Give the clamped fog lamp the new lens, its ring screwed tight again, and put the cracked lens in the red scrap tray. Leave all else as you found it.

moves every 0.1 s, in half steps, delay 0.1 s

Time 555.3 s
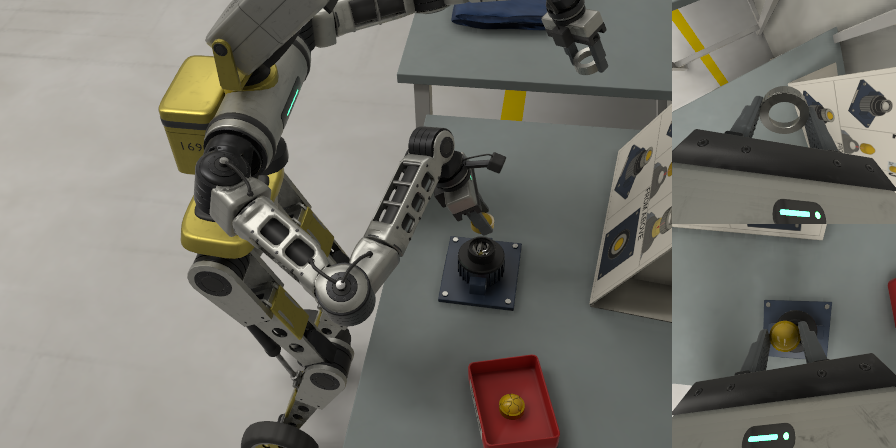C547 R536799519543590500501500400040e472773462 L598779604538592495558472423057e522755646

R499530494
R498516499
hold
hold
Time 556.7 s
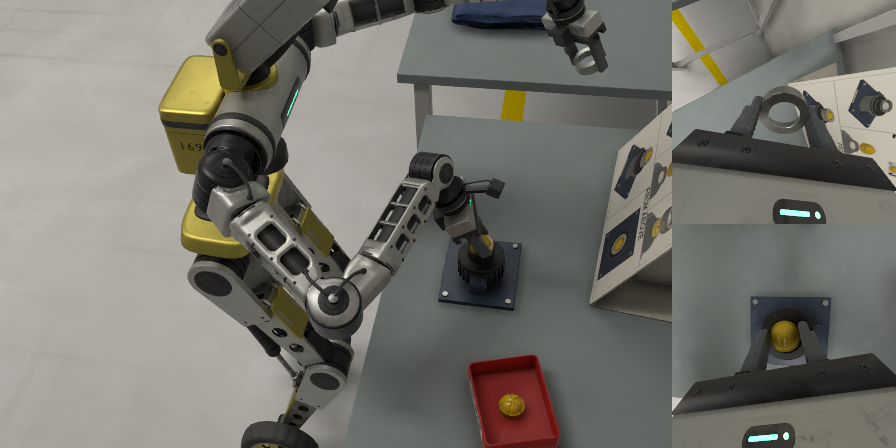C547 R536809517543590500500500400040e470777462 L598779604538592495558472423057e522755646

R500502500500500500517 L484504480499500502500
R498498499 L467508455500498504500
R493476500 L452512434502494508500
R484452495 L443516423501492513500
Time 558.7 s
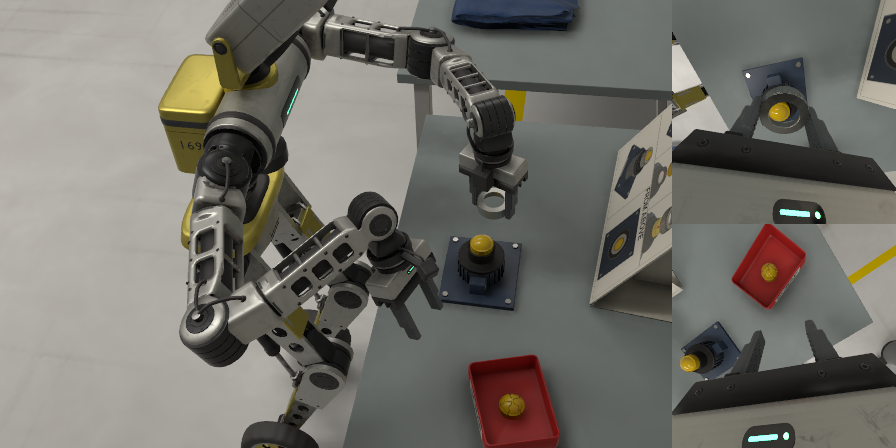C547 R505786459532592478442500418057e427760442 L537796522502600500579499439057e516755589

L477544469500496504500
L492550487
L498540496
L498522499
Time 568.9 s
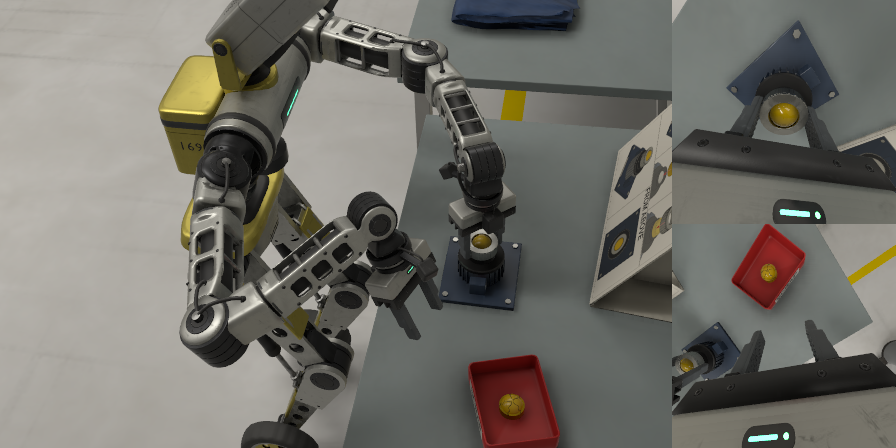C547 R505786459532592477442500419057e427760442 L534812517500600500590500543057e515757587

hold
hold
L498500499500492500500
L498500499500454500500
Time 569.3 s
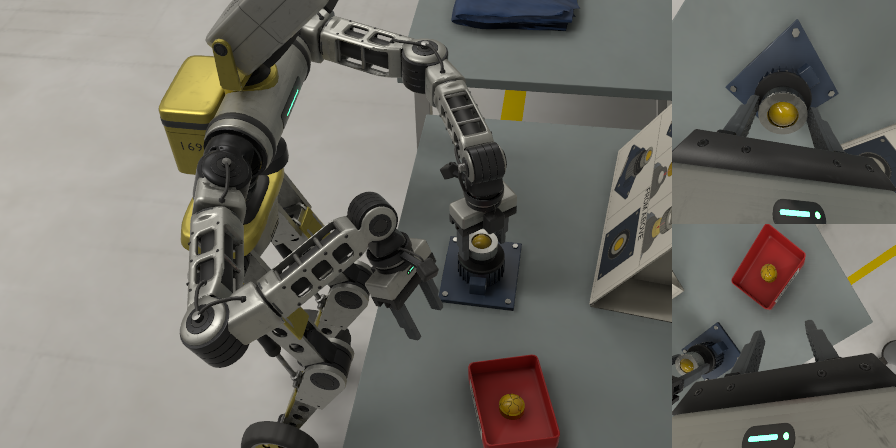C547 R505786459532592477442500419057e427760442 L535812517500600500589500545067e515757586

L500500500500414500500
L500500500500396500500e499508502
L500500500498394499500
L499500502500392500500
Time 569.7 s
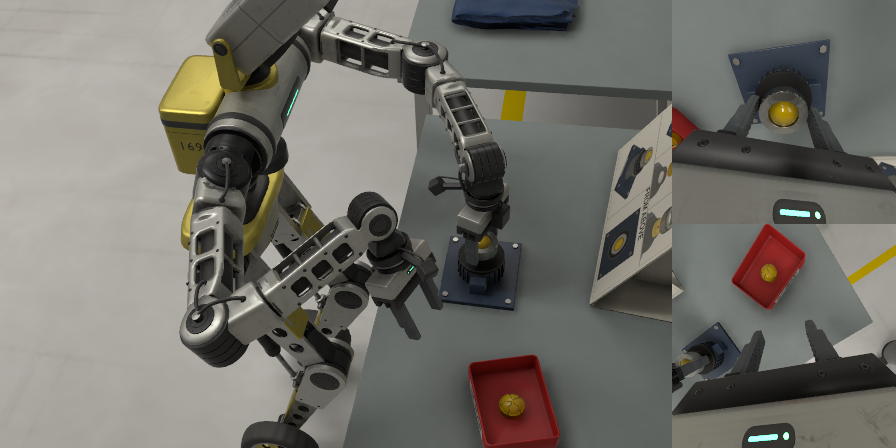C547 R505786459532592477442500419057e427760442 L534812517500600500539500592067e515758587

L500500500500392500500
L500500500500394500500
L500500500500394500500
L500500500500392500500
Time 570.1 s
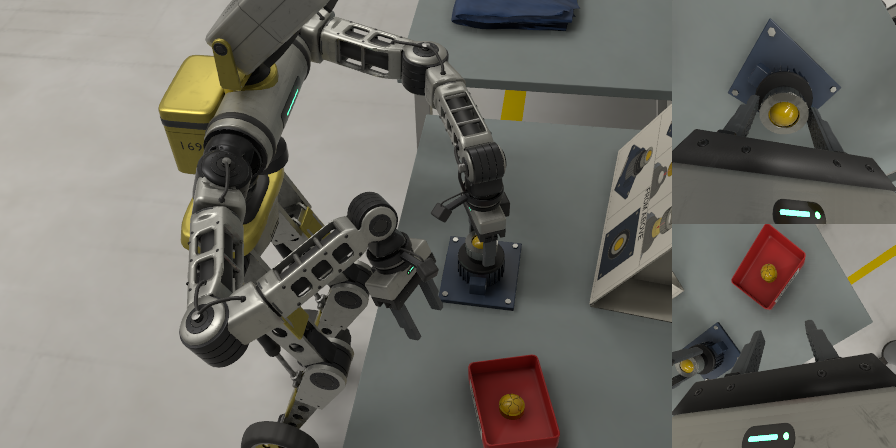C547 R505786459532592477442500419057e427760442 L534811517500600500461500592067e515758587

L500500500500392500500
L500500500498392499500
L500500500498392499500
L500500500500392500500
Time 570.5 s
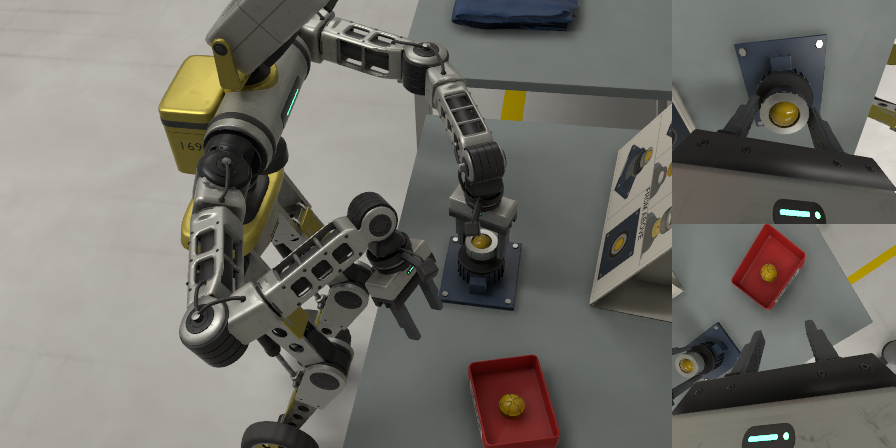C547 R505786459532592477442500419057e427760442 L534812517500600500410500544067e515759587

L500500500500394500500
L498500499500394500500
L500500500500392500500
L500500500500392500500e498512499
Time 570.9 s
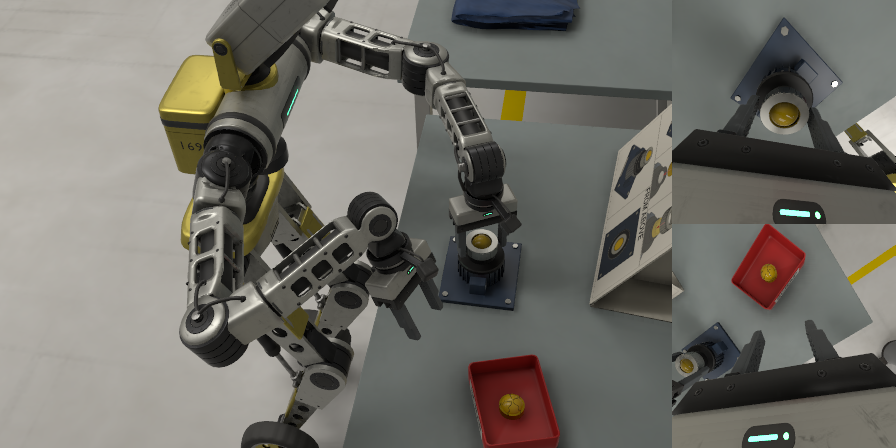C547 R505786459532592477442500419057e427760442 L534811517500600500406500466067e515759587

L500500500500392500500
L500500500500394500500
L500500500500400500500
L500500500500436500500
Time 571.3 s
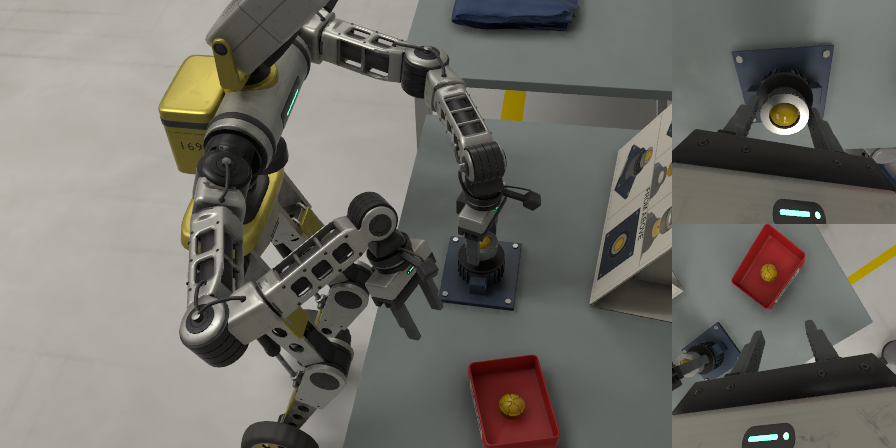C547 R505786459532592477442500419057e427760442 L534811517500600500458500409067e515761587

L500500500
hold
L500500500500500500480
hold
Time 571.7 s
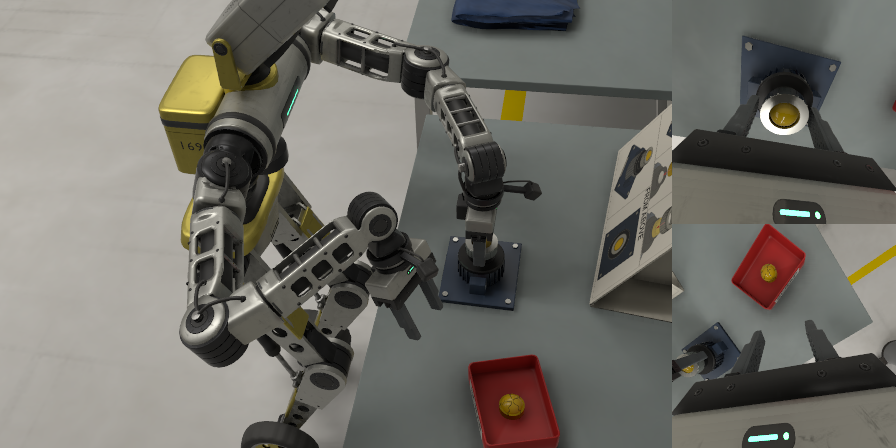C547 R505786459532592477442500419057e427760442 L534811517500600500476500403058e515761587

hold
hold
L499500502500508500500
L499500502500546500500
L499500502500588500500
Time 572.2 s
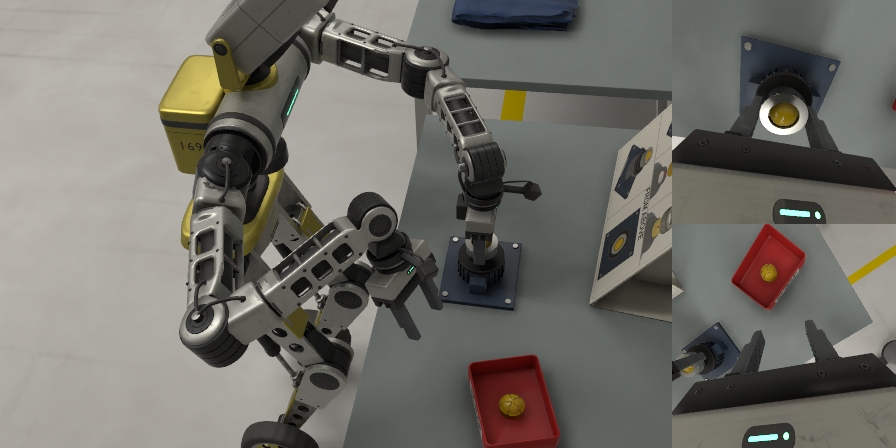C547 R505786459532592477442500419057e427760442 L534811517500600500474500403058e515761587

L499500502500608500500
L501500503500612500500
L501500503500614500500
L501500503500612500500
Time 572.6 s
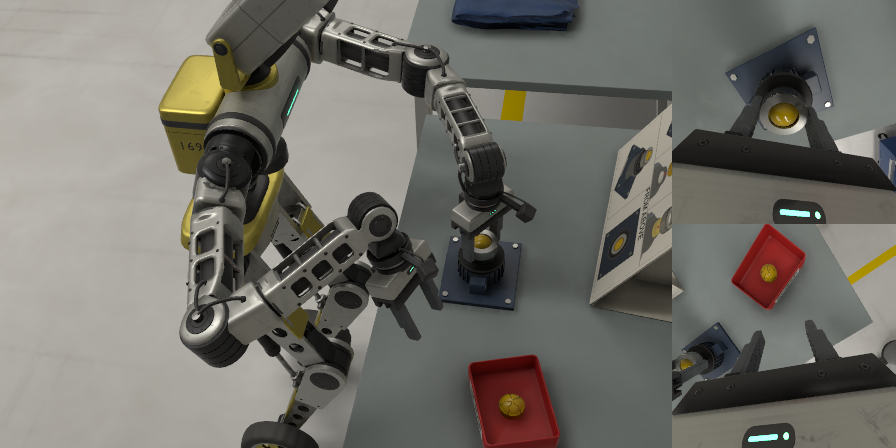C547 R505786459532592477442500419057e427760442 L534812517500600500412500453058e515760587

L501500503500612500500
L501500503500612500500
L501500503500612500500
L501500503500612500500
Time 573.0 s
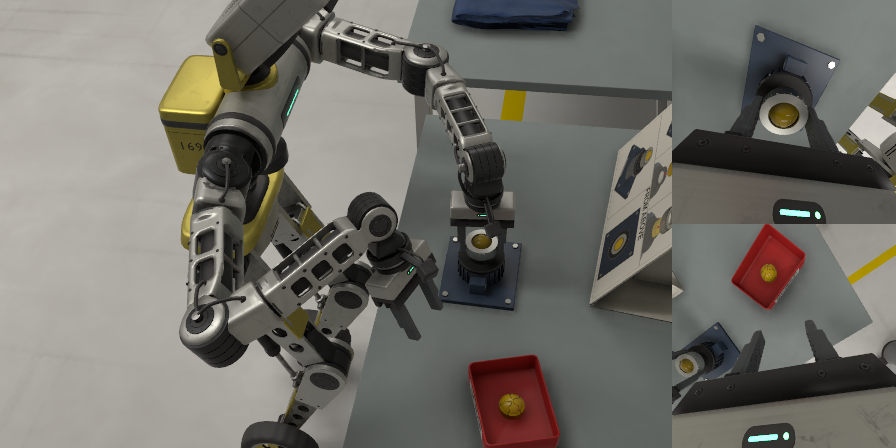C547 R505786459532592477442500419057e427760442 L534812517500600500403500524058e515759587

L501500503500612500500
L502500501500612500500
L502500501500614500500
L502500501500612500500
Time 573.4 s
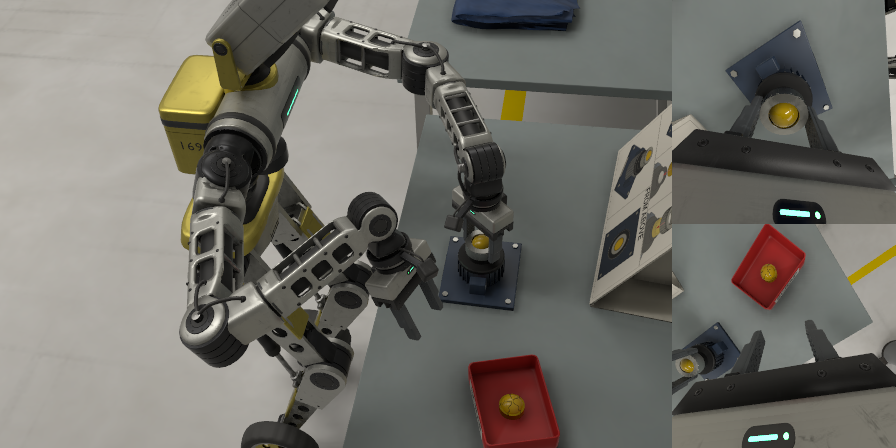C547 R505786459532592477442500419057e427760442 L534812517500600500462500592058e515758587

L502500501500610500500
L502500501500608500500
L502500501500590500500
L502500501500570500500
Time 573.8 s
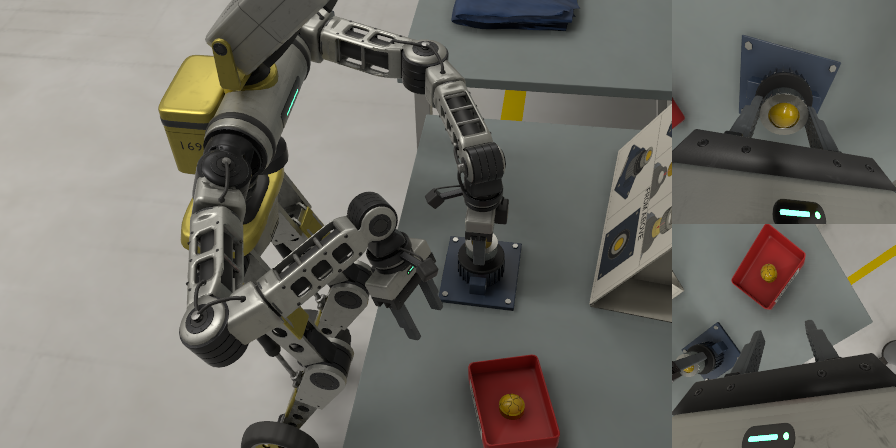C547 R505786459532592477442500419057e427760442 L534812517500600500532500595058e515758587

L502500501500550500500
L502500501500534500500
L502500501500522500500
L502500501500514500500
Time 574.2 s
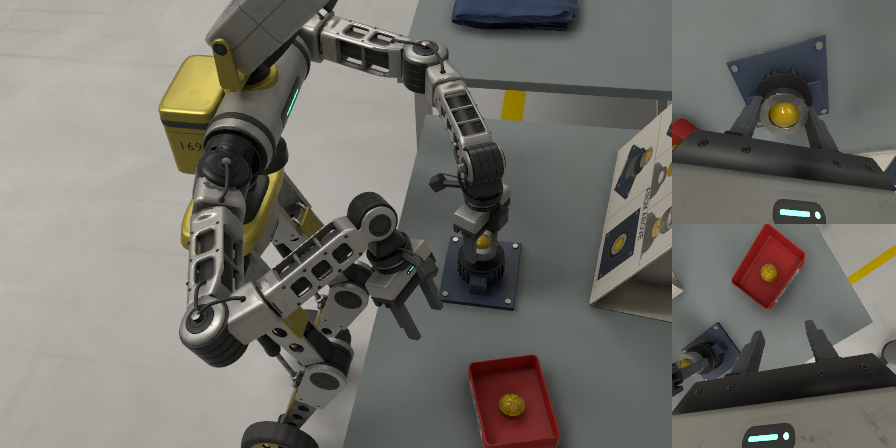C547 R505786459532592477442500419057e427760442 L534812517500600500567500574058e515758587

hold
hold
L502500501500510500500
L502500501500520500500
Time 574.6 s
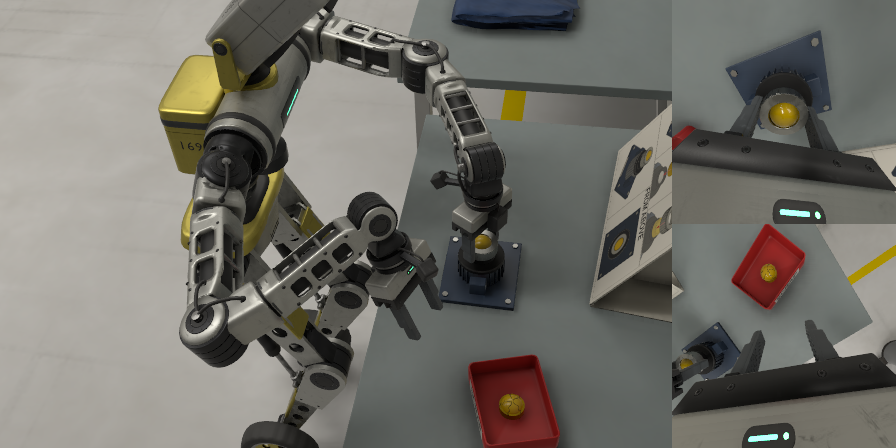C547 R505786459532592477442500419057e427760442 L534812517500600500572500570058e515758587

L502500501500516500500
hold
hold
L502500501500510500500
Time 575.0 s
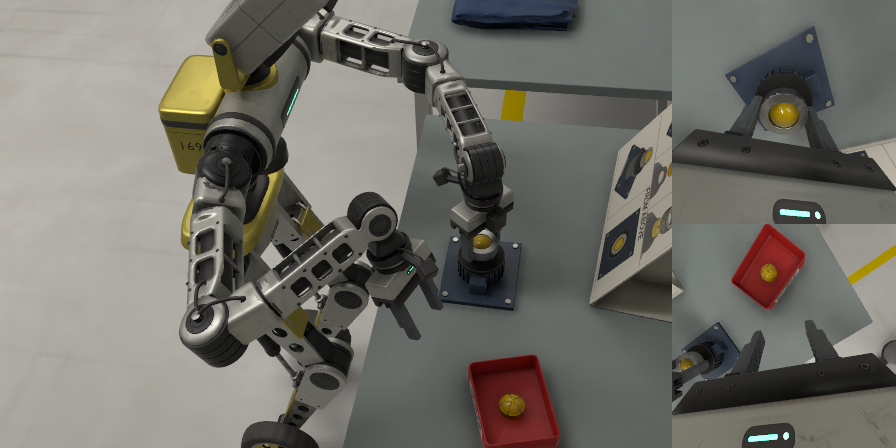C547 R505786459532592477442500419057e427760442 L534812517500600500579500562058e515758587

L502500501500520500500
L502500501500516500500
hold
hold
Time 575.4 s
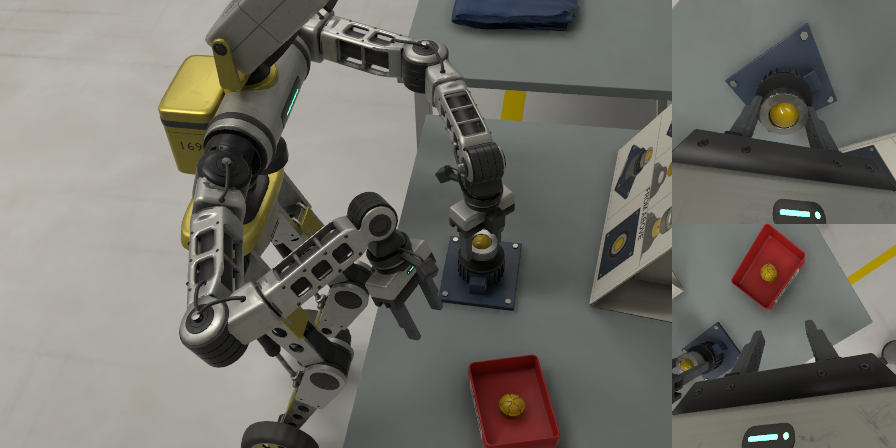C547 R505786459532592477442500419057e427760442 L534812517500600500585500553058e515757587

L502500501500510500500
L502500501500520500500
L502500501500514500500
hold
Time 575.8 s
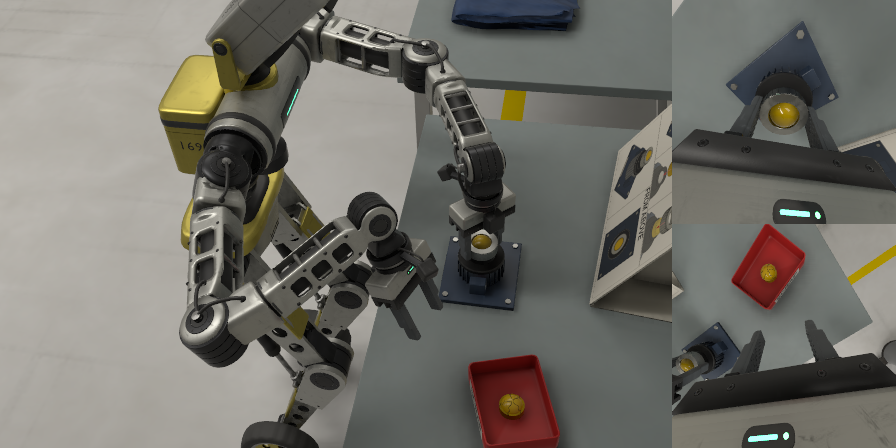C547 R505786459532592477442500419057e427760442 L534812517500600500589500545058e515757587

L502500501500500500500
hold
L502500501500500500510
L502500501500500500509
hold
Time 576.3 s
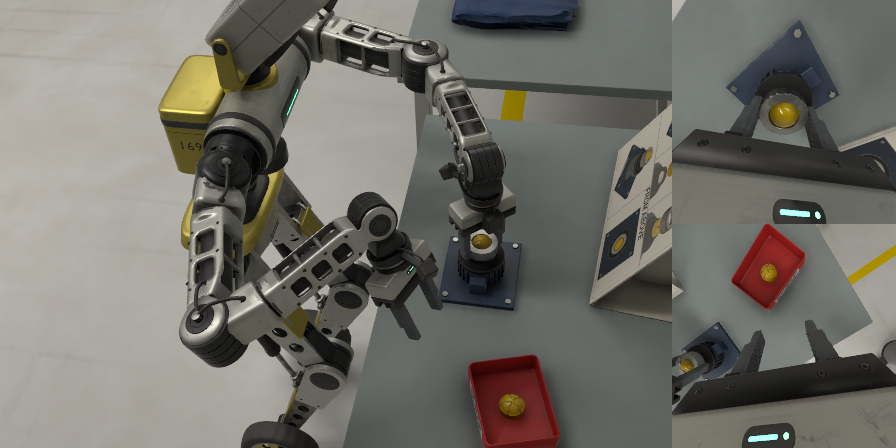C547 R505786459532592477442500419057e427760442 L534812517500600500590500544060e515757587

hold
L498500499500492500500
L498500499500458500500
L498500499500422500500
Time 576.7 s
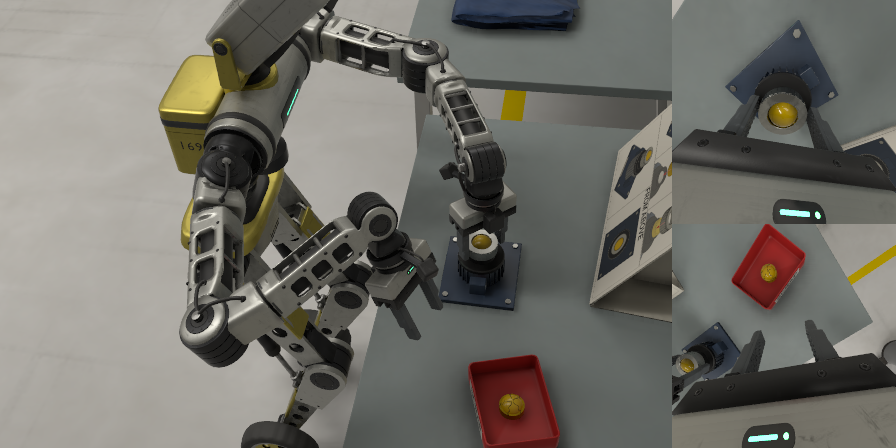C547 R505786459532592477442500419057e427760442 L534812517500600500587500550067e515757587

L500500500500404500500
L500500500500402500500e499508497
L500500500500400500500
L500500500500400500500
